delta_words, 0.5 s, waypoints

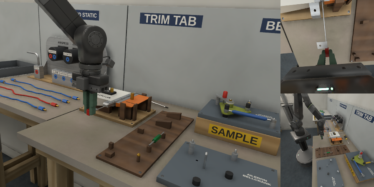R -141 267 665, 0 100 0, 87 0 -49, 11. Base. Camera 345, 2 29 96, 100 -8 0

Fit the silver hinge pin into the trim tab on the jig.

R right 29 down 1 away 50 tipaway 0 close 11 B500500500
